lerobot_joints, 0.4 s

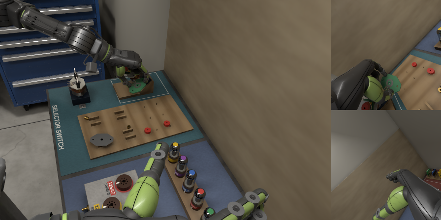R joints 43 68 1 141 -137 80 -50, 449 -293 436, 82 55 -14, 57 -82 6, 96, tips 15 -12 123, 21 106 124, 4 106 125, -13 107 122, -28 104 102. L joints 85 67 -91 115 42 -47 53, 547 262 127, 31 0 -95, -93 22 -30, 25, tips 15 -20 124, 15 -76 125, 6 -45 63, -10 -43 56, -22 -42 51. Torso joints 423. Base. Camera 328 -418 684, 32 65 -69, 92 -37 9
{"right_j1.pos": 42.5, "right_j2.pos": 68.3, "right_j3.pos": 0.9, "right_j4.pos": 140.8, "right_j5.pos": -137.2, "right_j6.pos": 79.6, "right_j7.pos": -49.5, "right_grip.pos": 100, "right_thumb_x.pos": 14.9, "right_thumb_y.pos": -12.0, "right_thumb_z.pos": 123.1, "right_index_x.pos": 21.1, "right_index_y.pos": 105.6, "right_index_z.pos": 124.2, "right_middle_x.pos": 3.9, "right_middle_y.pos": 106.3, "right_middle_z.pos": 125.3, "right_ring_x.pos": -12.6, "right_ring_y.pos": 106.7, "right_ring_z.pos": 121.6, "right_little_x.pos": -28.2, "right_little_y.pos": 104.4, "right_little_z.pos": 102.2, "left_j1.pos": 84.6, "left_j2.pos": 67.2, "left_j3.pos": -90.5, "left_j4.pos": 115.1, "left_j5.pos": 42.0, "left_j6.pos": -47.3, "left_j7.pos": 53.0, "left_grip.pos": 26, "left_thumb_x.pos": 14.7, "left_thumb_y.pos": -20.1, "left_thumb_z.pos": 124.0, "left_index_x.pos": 15.5, "left_index_y.pos": -75.8, "left_index_z.pos": 125.1, "left_middle_x.pos": 6.1, "left_middle_y.pos": -44.9, "left_middle_z.pos": 63.0, "left_ring_x.pos": -9.7, "left_ring_y.pos": -42.6, "left_ring_z.pos": 55.7, "left_little_x.pos": -21.9, "left_little_y.pos": -41.9, "left_little_z.pos": 50.7, "t1.pos": 423.3, "forward.pos": 0.0, "left.pos": 0.0, "turn_left.pos": 0.0}

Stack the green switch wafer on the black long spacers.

{"right_j1.pos": 42.9, "right_j2.pos": 68.2, "right_j3.pos": 0.6, "right_j4.pos": 140.6, "right_j5.pos": -137.2, "right_j6.pos": 79.7, "right_j7.pos": -49.6, "right_grip.pos": 100, "right_thumb_x.pos": 14.9, "right_thumb_y.pos": -12.0, "right_thumb_z.pos": 123.1, "right_index_x.pos": 21.1, "right_index_y.pos": 105.6, "right_index_z.pos": 124.2, "right_middle_x.pos": 3.9, "right_middle_y.pos": 106.3, "right_middle_z.pos": 125.3, "right_ring_x.pos": -12.6, "right_ring_y.pos": 106.7, "right_ring_z.pos": 121.6, "right_little_x.pos": -28.2, "right_little_y.pos": 104.3, "right_little_z.pos": 102.2, "left_j1.pos": 84.8, "left_j2.pos": 79.0, "left_j3.pos": -86.9, "left_j4.pos": 135.6, "left_j5.pos": 35.3, "left_j6.pos": -76.1, "left_j7.pos": 81.6, "left_grip.pos": 10, "left_thumb_x.pos": 16.0, "left_thumb_y.pos": -39.0, "left_thumb_z.pos": 119.3, "left_index_x.pos": 17.3, "left_index_y.pos": -56.8, "left_index_z.pos": 121.0, "left_middle_x.pos": 6.1, "left_middle_y.pos": -44.9, "left_middle_z.pos": 63.0, "left_ring_x.pos": -9.8, "left_ring_y.pos": -42.4, "left_ring_z.pos": 55.8, "left_little_x.pos": -21.6, "left_little_y.pos": -41.9, "left_little_z.pos": 50.7, "t1.pos": 422.7, "forward.pos": 0.0, "left.pos": 0.1, "turn_left.pos": 0.0}
